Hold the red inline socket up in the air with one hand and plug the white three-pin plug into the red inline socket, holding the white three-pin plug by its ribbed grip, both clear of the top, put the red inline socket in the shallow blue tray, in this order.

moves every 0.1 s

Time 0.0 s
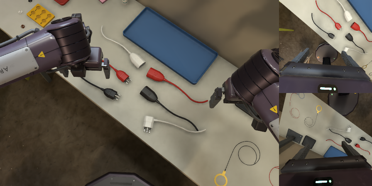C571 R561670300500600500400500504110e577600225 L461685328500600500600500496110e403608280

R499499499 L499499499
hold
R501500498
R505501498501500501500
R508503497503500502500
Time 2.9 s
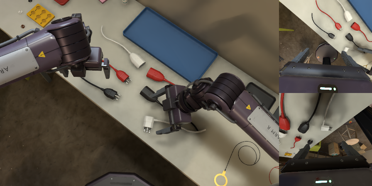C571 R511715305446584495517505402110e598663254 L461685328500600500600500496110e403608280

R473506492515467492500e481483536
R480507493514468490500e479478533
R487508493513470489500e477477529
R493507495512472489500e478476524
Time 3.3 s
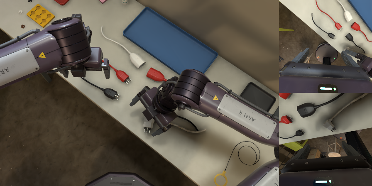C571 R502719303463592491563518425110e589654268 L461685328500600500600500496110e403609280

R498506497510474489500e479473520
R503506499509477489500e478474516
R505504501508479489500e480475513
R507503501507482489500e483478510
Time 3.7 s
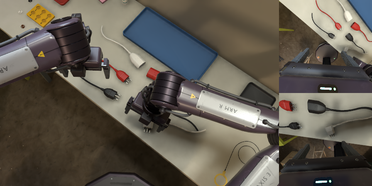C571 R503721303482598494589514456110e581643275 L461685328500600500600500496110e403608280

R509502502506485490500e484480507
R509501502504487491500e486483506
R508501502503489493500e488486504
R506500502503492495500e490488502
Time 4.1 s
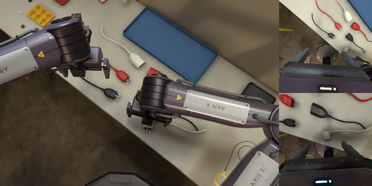C571 R507722304496600498597503476110e575635277 L461685328500600500600500496110e403608280

R504499501502495496500
R502499500
R501500500500499499500
hold
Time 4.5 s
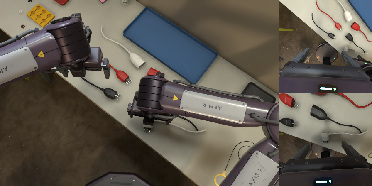C571 R508722305500600500598500481110e573633278 L461685328500600500600500496110e403608280

hold
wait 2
R499499498
hold
R499499498
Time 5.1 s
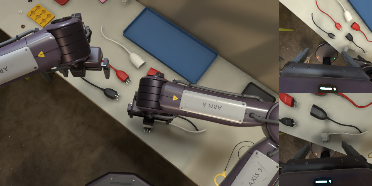C571 R508722304500600499598500481110e573633278 L461685328500600500600500496110e403608280

hold
hold
R499499499501500500460
R499502499501500500460
R500506499500500500460e497497501
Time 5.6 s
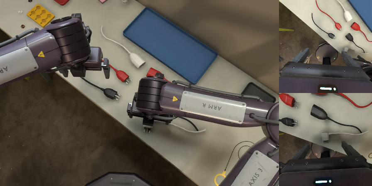C571 R508723304500600500598500481106e573633278 L461685328500600500600500496110e403608280

R500511499500500500460e494493501
R499514500500500500462
R499516499
R500518499
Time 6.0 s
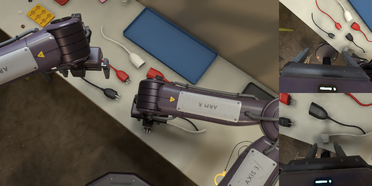C571 R508728304500600500598500481056e571633279 L461685328500600500600500496110e403608280

R500521500501500500500
R500523499
R500522499
R499520499
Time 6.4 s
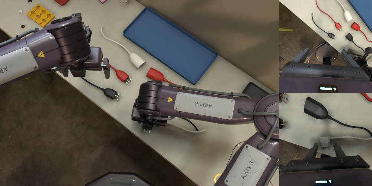C571 R508739304500600500598500481054e570638282 L461685328500600500600500496110e403608280

R499515499
R500510499
R500504499
hold
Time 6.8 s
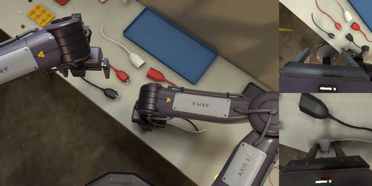C571 R508744304500600500598500481054e570641283 L461685328500600500600500496110e403608280

hold
R500499499500500500460
R500499499500500500460
R500500499500500500460
hold
R499499499500500500460
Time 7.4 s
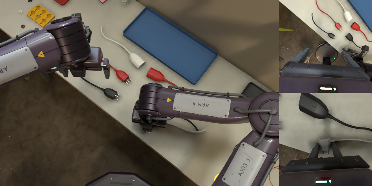C571 R508744304500600500598500481036e570641283 L461685328500600500600500496110e403608280

R499499500500500500464
hold
hold
hold
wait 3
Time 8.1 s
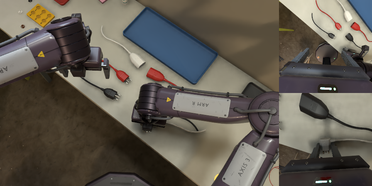C571 R508744305500600500598500481035e570641283 L461685328500600500600500496110e403608280

R500491499 L502501501500501498460
R500481499501500500500 L505502504499502495460e498502502
R499471502502498501500 L508503507498504491460e495505504
R497464507503496502500 L510504509498505488500e492511507
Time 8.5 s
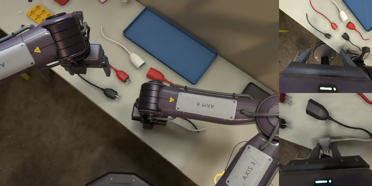C571 R507734306498600502598502483035e571637281 L464686330509600497599490491090e401609281

R495465514504493503500 L512506512498506487460
R493470519506490505500 L514506513497506486460
R493476523508488506500 L514506513497506485466
R492481525509486506500 L514505512497506485500
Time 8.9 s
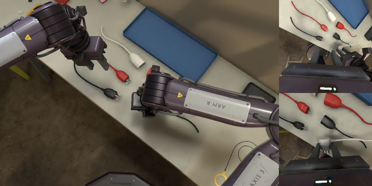C571 R505722315490599511599510499035e575632276 L470689336530595491594469483035e397616285

R492485525510486506500 L514505512498506485500
R491486525510487507500 L514505512498507486500
R491485525509487507500 L513505512497507486500
R491485525509486507500 L514504512497506485500
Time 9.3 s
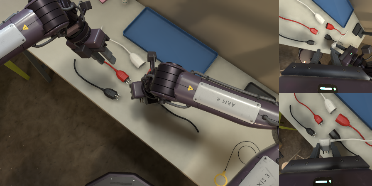C571 R501716326477595522596518522035e578633273 L476692342548586483583449476035e396624289

R491485525510486507500 L513505512497506485500
R491485524510486507500 L513505511497506486500
R492484524509486507500 L514504511497506486500
R492485524509487507500 L513504511497506486500
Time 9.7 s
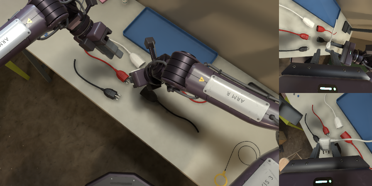C571 R497710338462588528586523545035e581635272 L483694348563572473567431472035e398633294

R492485522509487506500 L512504511498506486500
R492486520509488506500 L510503510498505487500
R494489515506491505500 L508502506498504490500
R496493509504494503500 L505501503499503494500
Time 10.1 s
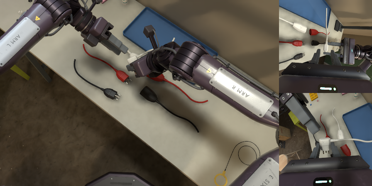C571 R495705346450582530576524561035e582637271 L487695352572560466552420470035e403641298

R497496503 L502500501500501497500
R499498500 L500500499500500499500
R499499499501500500500
hold
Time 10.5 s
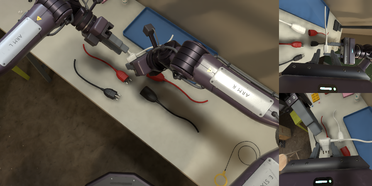C571 R494704347449581531575523562035e582637272 L487695353573559465550419470035e404642298

R500499499
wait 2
L499498498
L499498497
hold
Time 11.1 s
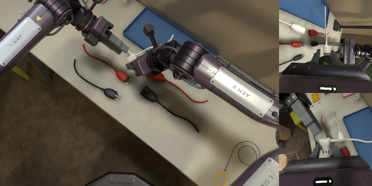C571 R494704347449581531575523562035e582637271 L487695352573559465551419470035e404642298

hold
hold
L503502497501500500500
L507504496502501500500
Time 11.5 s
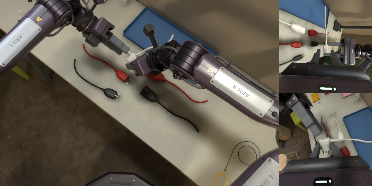C571 R494704347449581531575523562035e582637272 L488696352573559466551420469035e404642298

L510506494
L511508493501501501500
L510509493501501501500
L509507494
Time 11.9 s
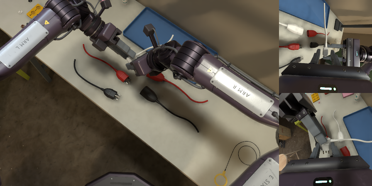C571 R494704347449581531575523562035e582637272 L493700350572560465551421467035e406644299

L506505495
L504503496
hold
hold
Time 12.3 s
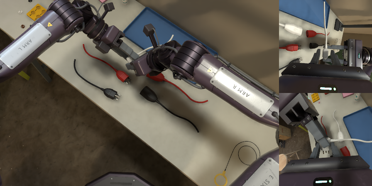C571 R494704347449581531575523562035e582637272 L495701349572560465551420467035e406645299

L499499499500500500466
hold
hold
hold
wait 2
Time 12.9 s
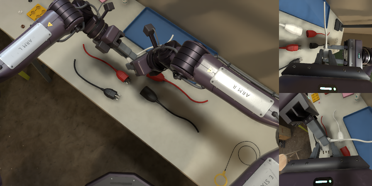C571 R494704347449581531575523562035e582637271 L495701349572560465551421467018e407645299

hold
hold
R499500499500500500521
hold
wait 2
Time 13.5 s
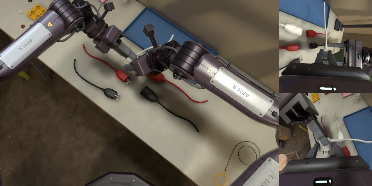C571 R494704347449581531575523562056e582637272 L495701349572560465551421467017e407645299

hold
hold
R502496498e498496500
R506490495
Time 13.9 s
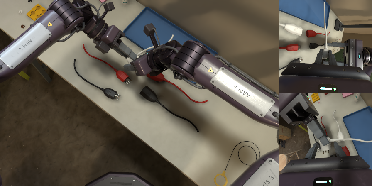C571 R495703347449581531575523562056e582636271 L495701349572560465551421467017e407645299

R511489494500498499500
R517492494501496498500
R521503498503493496500
R521519502504490494500
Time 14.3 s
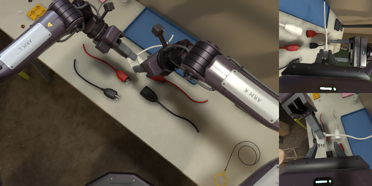C571 R503703345451582529570518569056e586635267 L495701349572560465551421467017e407645299

R519532507504488493500
R517539509505487493500
R516540510505487493500
R518544508504488492500e490508514
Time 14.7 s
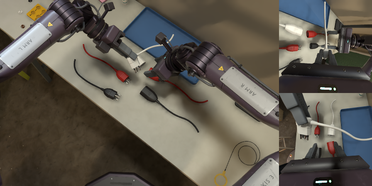C571 R511720350454585525557506582056e584639270 L495701349572561465551421467018e407645299

R512532507504490494500e491506512
R508522505503493496500e493505509
R504512503502496498500
R502504500
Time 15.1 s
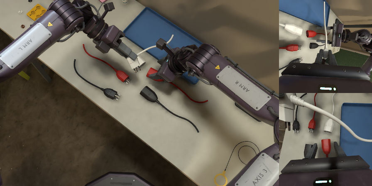C571 R514729352456587524549501587056e582641273 L495701349572560465551421467018e407645299

hold
hold
hold
hold
R499505499
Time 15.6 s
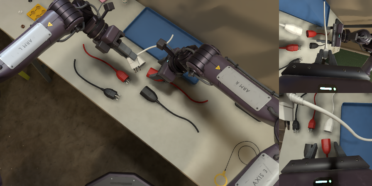C571 R514729352456586524549501587056e582641273 L495701349572560465551421467018e407645299

R499512499501500499500
R499518500
R499521500
R499520499
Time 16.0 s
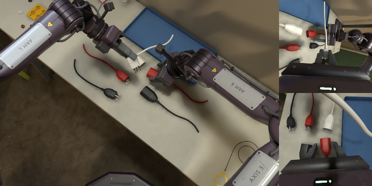C571 R514738352457587524549500587056e581645275 L495701349572560465551421467018e407645299

R499517499e499517505
R500512499
R500507499
R499502499
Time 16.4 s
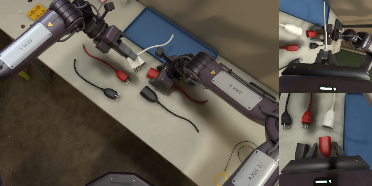C571 R514743352457587525549500587056e581649276 L495701349572560465551421467018e407645299

hold
hold
R500499499500499500460
R500499499500499500460
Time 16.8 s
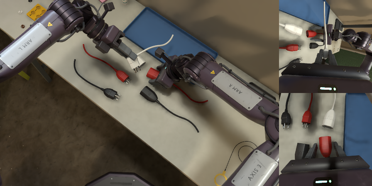C571 R514743352456587524548500588056e581649276 L495701349572560465551421467018e407645299

R499499499500500500460
R499499499
hold
hold
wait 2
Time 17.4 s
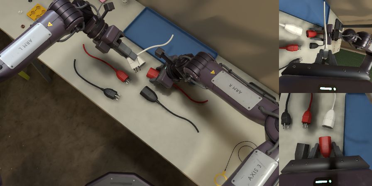C571 R514743352456587524548500588041e581649276 L495701349572560465551421467018e407645299

R499499499500500500460
R499499499500500500490
R499499499500500500490
R499499499501500500490
hold
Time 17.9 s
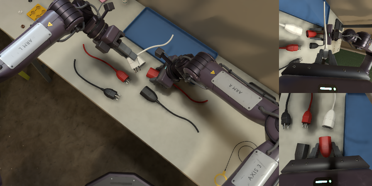C571 R514743352456586525548499588041e581649276 L495701349572560465551421467018e407645299

hold
R500499499
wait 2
R500493499 L497498500502501497500
R499485499499500500500 L493497502505502495500
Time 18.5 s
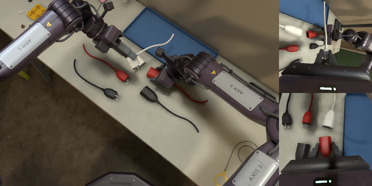C571 R514741352456586525548500588041e582649276 L494701350573559466548420465018e406645299

R498475498498500501500 L488496505507502492500
R496469496497499502500 L485495507509503489500
R495469495494499504500 L483495508511505487500
R493473493491498506500 L484494508511505487500
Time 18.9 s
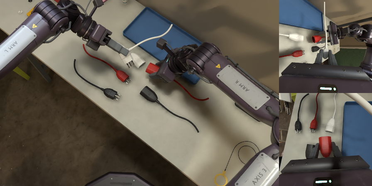C571 R513729351452586518547508588041e582645274 L488699353580551469532419450018e399648298

R492478492490497508500 L485494508511505487500
R492482492490498509500 L486495506511505486500
R492486492489498509500 L487495505512504486500
R492488492489497508500 L488495504512504486500
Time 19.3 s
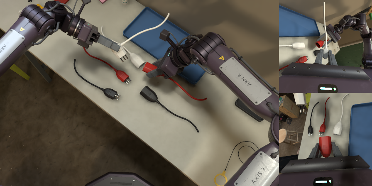C571 R510721348440580503542528586041e581644275 L482697357588539471512425435018e392653297

R492489491489497508500 L489494502512505486500
R492489491489498509500 L489495501511505487500
R493490491488498509500 L491495501511505487500
R493490492489497508500 L492495499512505486500
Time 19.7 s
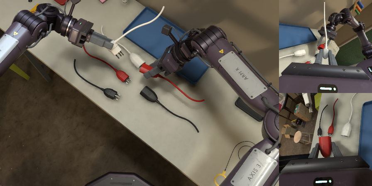C571 R506717344431571487533548581041e578646278 L478695358592526470492437423018e389658296

R492489492489497508500 L493495497512505486500
R492489492489498509500 L494495497511505487500
R492489492489498509500 L495496496511505487500
R493489491489498509500 L496497494511505486500
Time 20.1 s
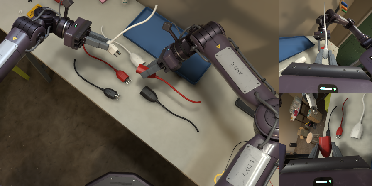C571 R503713341423558474523565573041e575648281 L476693357593512466474455414018e388664295

R493489491489497509500 L497496493511504486500
R493489492489497509500 L498496492512504487500
R493490492489498508500 L499496491512505487500
R494489492489498508500 L500497490511505486500
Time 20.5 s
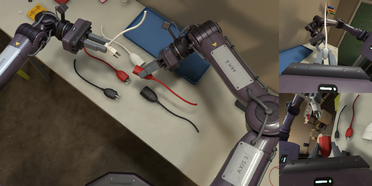C571 R500709339418544463513577563041e572650284 L475692355592501461463475411018e388670295

R494488492489497509500 L501498489511505486500
R493489493489497509500 L502497488512505486500
R493489493489498509500 L503497486512505487500
R493488492489498508500 L503498485511505487500
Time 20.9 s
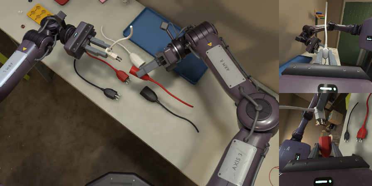C571 R497703336415523453498588547041e568654286 L476692349587489453452502412018e391676294

R494488492489498508500 L504498485510505487500e514517501
R495490493490498508500 L504499486510504488500e514516501
R496492495493498506500 L503500489508503491500
R497494496495499504500 L503499492505503494500
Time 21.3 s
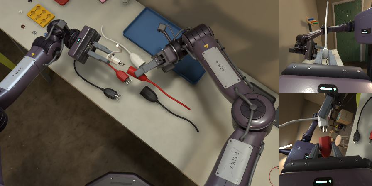C571 R495699334415508449487593535041e567658287 L477692345582482446449522417018e394681294

L501498495
hold
hold
hold
L502500497501500499500
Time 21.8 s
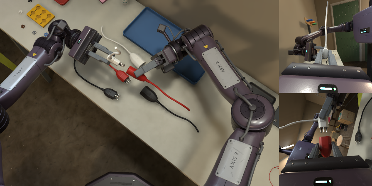C571 R495699334414506449486593534041e567659287 L478691344581481445449523417018e395681294

L505502495
L508503493502500500500
L510503493502501500500
L510502493
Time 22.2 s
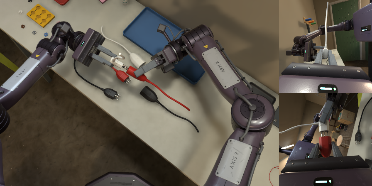C571 R495699334414506449487593534041e567659287 L481693342581482444448526418018e396682294

L509503494
L507502495
L507501495
L507501494
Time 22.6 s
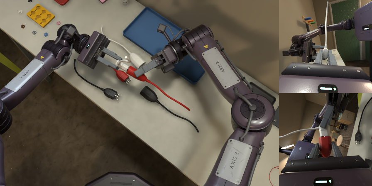C571 R495699334414506449487593534041e567659287 L485694340580482443448526418018e397682295

L507502494
L508502494
L510502493
R497497499 L512502492
